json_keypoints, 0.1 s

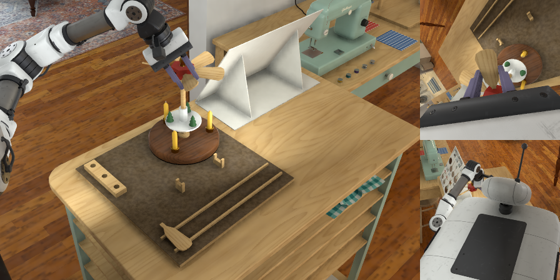R 698 262 270, 49 -9 -87, -86 -19 -47, 34. Base. Camera 594 -786 947, 12 76 -64, 99 -14 2
{"arm": {"points": [639.3, 272.2, 374.0, 721.3, 266.8, 282.5, 674.8, 256.5, 257.3]}, "base": [0.0, 0.0, 0.000]}

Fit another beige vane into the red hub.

{"arm": {"points": [638.7, 275.2, 373.5, 706.2, 266.6, 274.1, 688.9, 262.8, 264.7]}, "base": [0.0, 0.1, 0.000]}
